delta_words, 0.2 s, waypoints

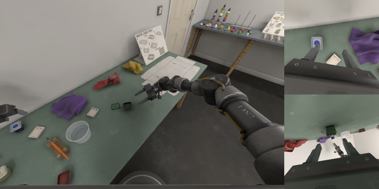R -29 564 470, -87 42 -26, 29 0 -96, 69. L -693 519 306, -18 91 38, 90 0 44, 74. Base. Head 0 48. Camera 642, 0 74 67, 100 0 0

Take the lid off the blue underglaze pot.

R right 0 L left 51 down 4 near 16 ccw 10 B500500500
